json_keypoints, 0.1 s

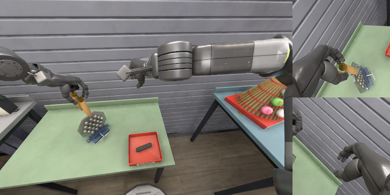R 450 -1 404, 36 19 -91, 85 33 41, 30, tips 15 24 125, 24 69 125, 6 69 125, -10 40 66, -22 39 59. L 452 250 327, 0 0 -100, -86 51 0, 32, tips 16 -23 125, 24 -70 126, 6 -70 125, -10 -40 66, -21 -39 60. Base. Camera 97 -7 625, 74 -7 -66, -10 -100 0
{"right": {"points": [406.7, -23.5, 513.6, 429.0, -9.2, 393.9, 471.6, 7.3, 414.2], "thumb": [15.4, 24.1, 124.6], "index": [23.8, 69.2, 125.4], "middle": [6.3, 69.2, 125.5], "ring": [-10.2, 40.4, 66.0], "little": [-21.6, 39.1, 59.4]}, "left": {"points": [451.8, 250.4, 447.0, 429.6, 263.6, 327.0, 474.4, 237.3, 327.0], "thumb": [15.5, -23.3, 124.6], "index": [23.6, -70.1, 125.5], "middle": [5.7, -70.3, 125.3], "ring": [-9.8, -40.4, 66.1], "little": [-21.5, -38.9, 59.7]}, "base": [0.0, 0.0, 0.000]}

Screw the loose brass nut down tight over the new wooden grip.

{"right": {"points": [406.8, -23.5, 513.4, 429.1, -9.2, 393.7, 471.8, 7.3, 414.2], "thumb": [15.4, 23.4, 124.6], "middle": [6.3, 69.3, 125.5], "ring": [-10.2, 40.4, 66.1], "little": [-21.4, 39.1, 59.4]}, "left": {"points": [451.5, 249.7, 447.0, 432.7, 259.5, 327.0, 470.5, 241.1, 326.9], "thumb": [14.5, -29.3, 124.6], "index": [23.6, -64.0, 125.5], "middle": [6.8, -65.3, 125.3], "ring": [-9.9, -40.6, 65.6], "little": [-21.6, -38.8, 59.5]}, "base": [-0.1, 0.1, 0.000]}
